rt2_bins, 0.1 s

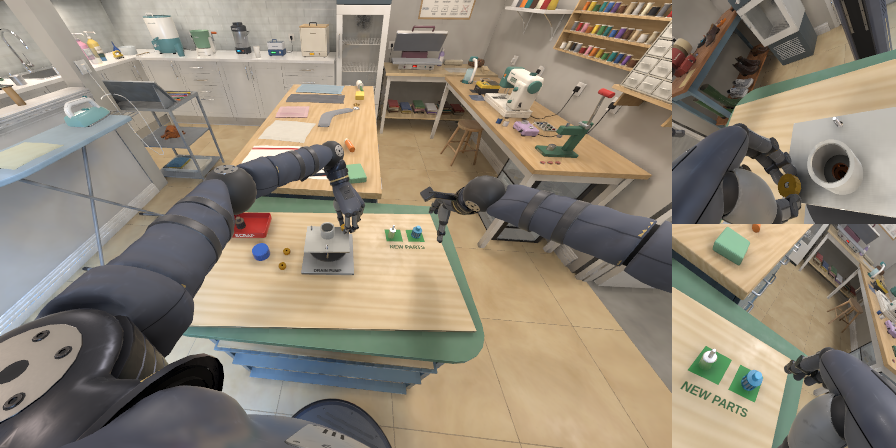R 671 -73 167, 0 0 -100, 97 24 0, 96, tips 15 -12 123, 21 106 124, 4 106 125, -13 107 122, -28 104 102. L 591 190 132, 0 1 -100, 59 81 0, 16, tips 15 -32 124, 24 -64 125, 6 -63 125, -10 -41 65, -21 -40 58. Base. Head 22 46. Camera 126 29 646, 65 26 -72, 38 -93 0

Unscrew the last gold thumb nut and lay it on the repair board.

0 128 128 128 128 128 128 0 128 128 128 128 128 128 128 128 128 128 128 128 128 128 128 128 128 128 128 126 167 254 127 134 131 129 125 129 129 125 129 128 128 127 128 128 128 128 128 128 128 128
